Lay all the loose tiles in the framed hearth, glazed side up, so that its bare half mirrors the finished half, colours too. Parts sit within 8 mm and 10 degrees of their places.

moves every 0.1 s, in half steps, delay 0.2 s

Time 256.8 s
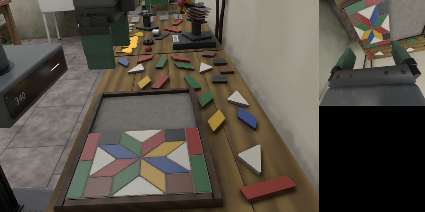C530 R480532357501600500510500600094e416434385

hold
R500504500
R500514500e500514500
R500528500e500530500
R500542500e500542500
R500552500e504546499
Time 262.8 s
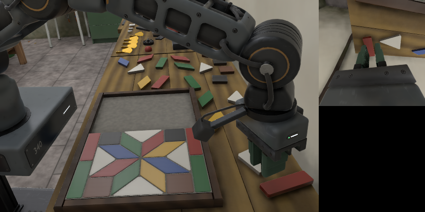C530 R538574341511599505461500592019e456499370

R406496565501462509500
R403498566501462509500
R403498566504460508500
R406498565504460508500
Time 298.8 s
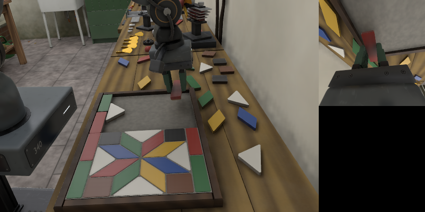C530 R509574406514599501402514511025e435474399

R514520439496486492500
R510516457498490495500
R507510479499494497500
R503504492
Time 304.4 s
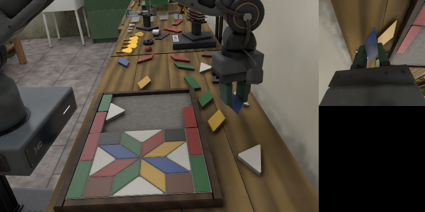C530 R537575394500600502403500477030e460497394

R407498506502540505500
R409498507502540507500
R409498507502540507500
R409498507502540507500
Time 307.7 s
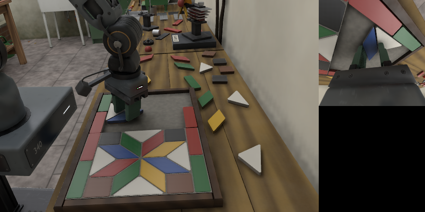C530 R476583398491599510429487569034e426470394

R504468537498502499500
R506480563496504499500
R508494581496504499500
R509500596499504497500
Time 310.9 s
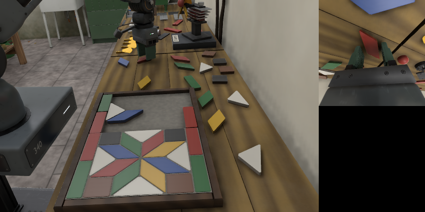C530 R483586504500600500442500582038e436497445

R500498500500500500490
hold
hold
hold
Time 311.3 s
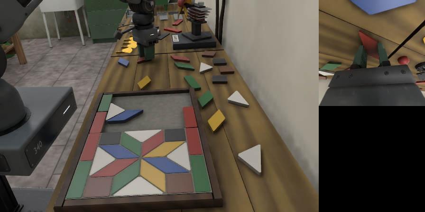C530 R483586504500600500442500582030e436497445

R500496500500500500493
R500480500500500500504
R501462498
R500448483500510500500
R498448463499520502500
R494464443497530501500
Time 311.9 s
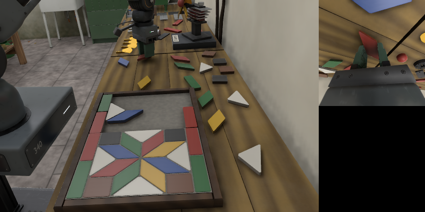C530 R483581503500600500443500582030e435494443

R494486426497534501500
R492498413497536503500
R492498406497536503500
R491498404495538502500
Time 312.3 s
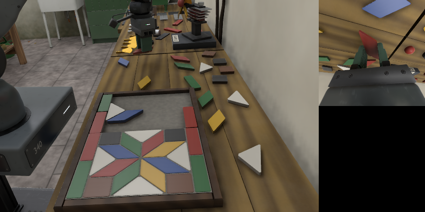C530 R482575493500600500459500591030e433487437

R491498402496538501500
R491498402495538502500
R491496404495536502500
R491496402496536501500
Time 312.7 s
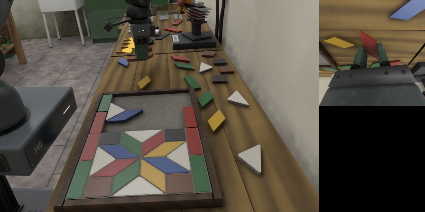C530 R481575473498600498485502599030e430479426

R493498403496536501500
R493498404496536501500
R493498404494538500500
R491498402494538500500
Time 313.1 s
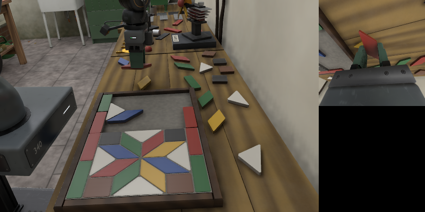C530 R479575450496600496515505599030e426472414

R491500402493536502500
R493500404496536501500
R492500406494536500500
R494508413494536500500
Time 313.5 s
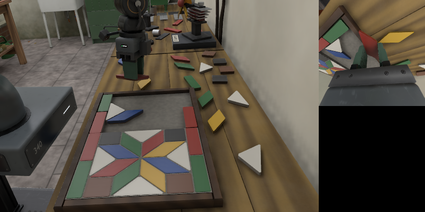C530 R478575429494600493541509591030e422469406

R494518424494536500500
R495520441494532500500
R496516456494524500500
R499508478496514499500
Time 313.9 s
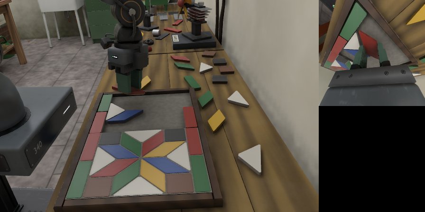C530 R477576414492599492561511579030e422468402

R500504494
R500500500500500500500
hold
hold
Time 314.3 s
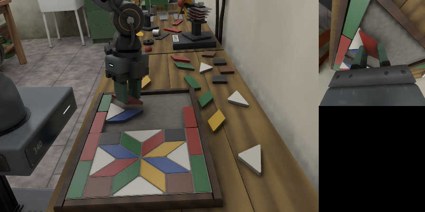C530 R476579408492599490570513570030e423469401

R500500500
R500504500
R500508500
R499512502
R499512502
R500512500
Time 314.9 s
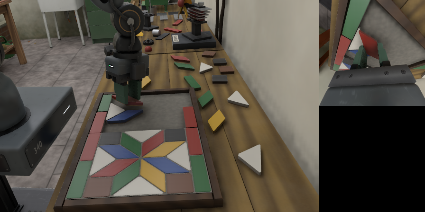C530 R476580408491599491570513571030e424469401

R499510497
R499510497
R497510497500500500510
R499506497499500502504
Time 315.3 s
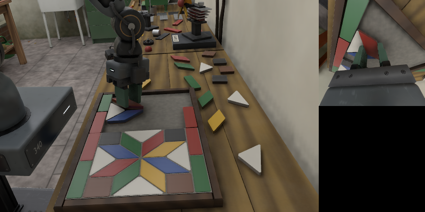C530 R476582408491599491569513571030e425470401

hold
hold
hold
hold
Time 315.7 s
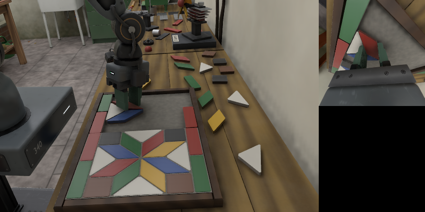C530 R476584408491599490569513571034e427470401

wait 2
R500486500
R501472503501500498508
R513464511501506496500
R528468522501514496500
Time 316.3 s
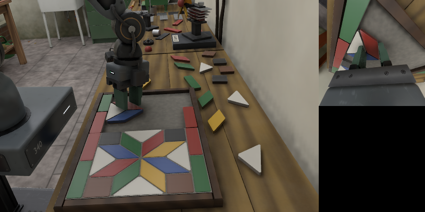C530 R476582408491599490569513571034e424469401

R548482538501520496500
R562494549502522494500
R572502556502524494500
R576502562503524492500
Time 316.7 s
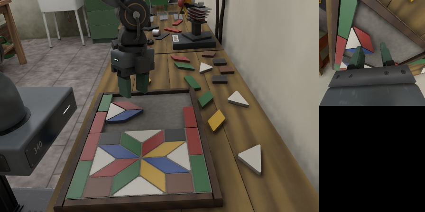C530 R483576414493599492577511563042e427471403

R578504563504526493500
R580502563504526493500
R580502563504524493500
R578504563504524493500
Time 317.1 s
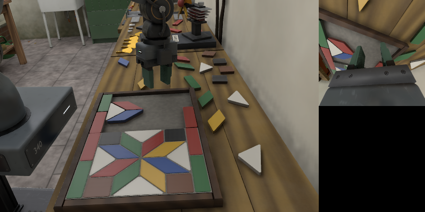C530 R499577426496600496587506548042e438477409

R571510558504524495500
R563516551504524495500
R550518538504522495500
R535516527504516495500
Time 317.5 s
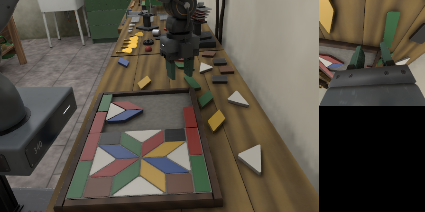C530 R512577438499600498594502534042e445484413

R518510515503508497500
hold
hold
hold
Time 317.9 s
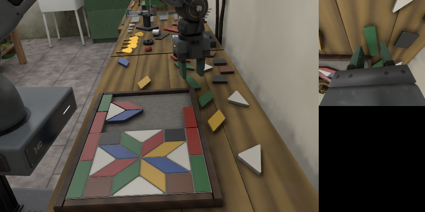C530 R520581444501600501597499523042e451491417

hold
R502512501
R502522501500502500488
R501526503
R500520500
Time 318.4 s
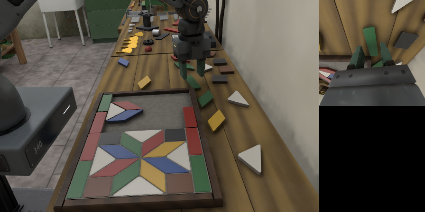C530 R520581444501600501597499523042e451491417

R500514500
hold
hold
R500498500500500500489
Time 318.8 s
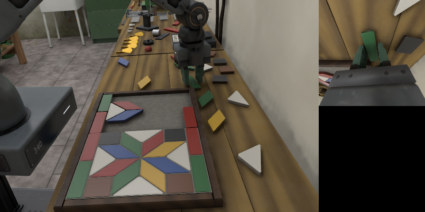C530 R520586445501600501598499522030e452493417

hold
hold
hold
R500496500500500500493
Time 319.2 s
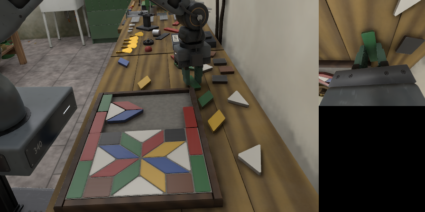C530 R520586445501600501598499522025e453493417

R500480500
R500462500
R500448500
R499448497500500500504
R494464479499504496500
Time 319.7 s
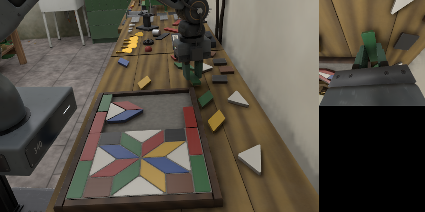C530 R520581445501600501598499522025e451492417

R489484458501510492500
R482496430501514490500
R475498411500516487500
R473508406501518485500
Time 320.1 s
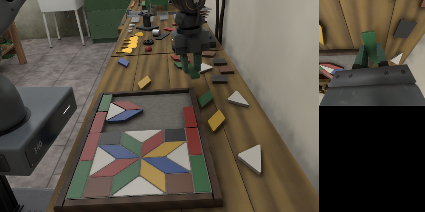C530 R519575439505600501598495518025e447486414

R475516413500518487500
R480520428501516490500
R485514446501512492500
R493508472500506494500
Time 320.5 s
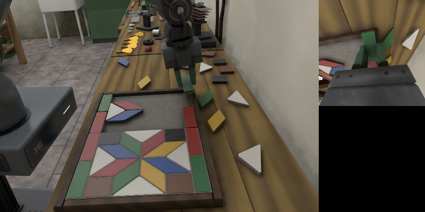C530 R514577418515599501599484504025e440478404

R497502490
R500500500500500500500
hold
R500500500
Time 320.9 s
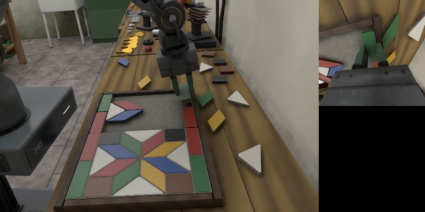C530 R513578415518598500598482501025e439477403

R500506500
R500510500501500503500
R501512503
R502510501
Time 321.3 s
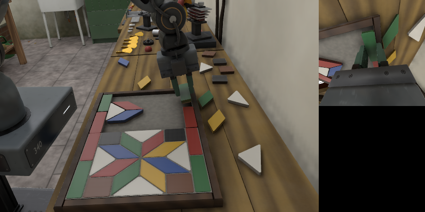C530 R513580415517598501598483501025e439478403

R500510500
R500512500
R502512501
R502510501500500500510
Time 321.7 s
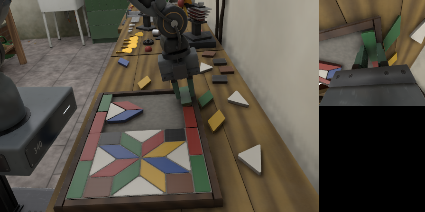C530 R513582415517599501599483501025e441479403

R502504501500500500504
R500500500
hold
hold
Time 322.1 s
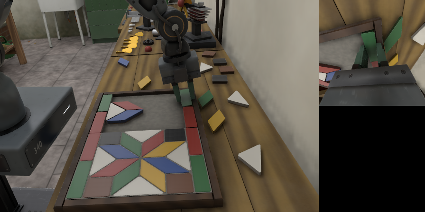C530 R513583415517599501599483501029e442479403

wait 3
R500486500
R502472501500500500532
R511464512499502502500
R523468525501504504500
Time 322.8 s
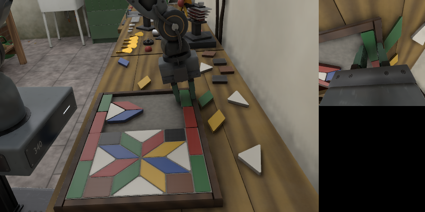C530 R513581415517599501599483501029e440478403

R538482543500506506500
R548496552502508507500
R556504564501508509500
R561502569501508509500
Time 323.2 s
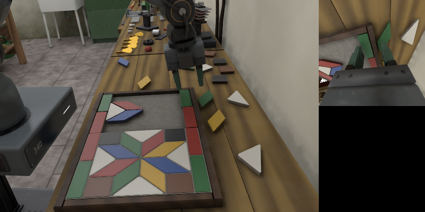C530 R519576422514599501599486498056e444482406

R562502572499506508500
R561504569500506506500
R554510563502508507500
R551516555502508507500
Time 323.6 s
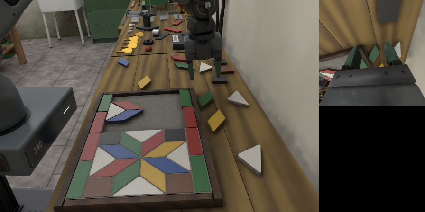C530 R531576436507600500599493493061e455495414

R539518541500506506500
R528518531501504504500
R515510518
hold
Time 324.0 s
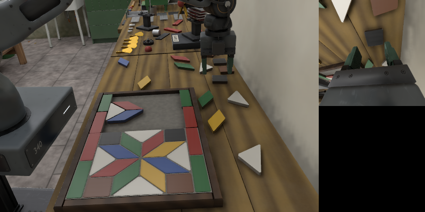C530 R540580447501600500599499488061e463511419

hold
hold
R503512499
R503522499500500500488
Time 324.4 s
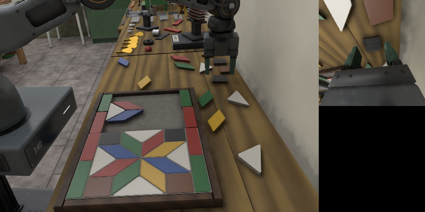C530 R541581448501600501599499487061e464512419

R503528499
R500522500
R500512500
hold
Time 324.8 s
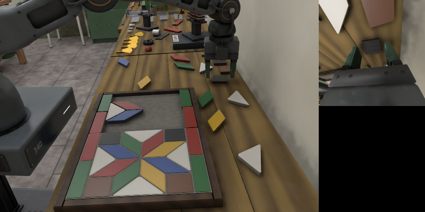C530 R542585448501600500599499487061e464515420

R500500500
hold
hold
R500500500500500500485
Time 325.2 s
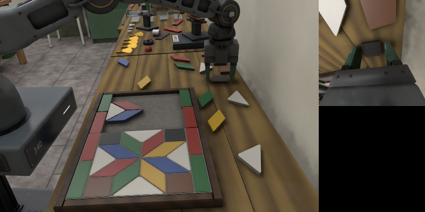C530 R542586448501600501599499487061e465515420

hold
hold
hold
R500490500500500500493
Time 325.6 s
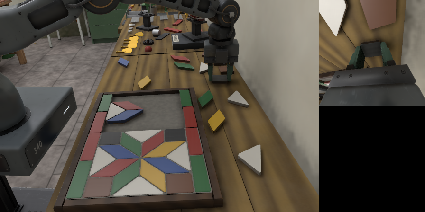C530 R542586448501600501599499487044e465515420

R500470500500500500504
R494452492
R487444476501498498500
R473454455501496498500
R462474438499496497500
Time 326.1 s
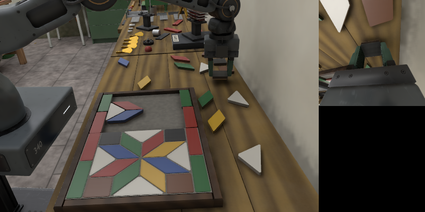C530 R541581448501600501599499487044e463512419

R452492424499496497500
R445498413499494497500
R441498408501494496500
R441498406499494496500
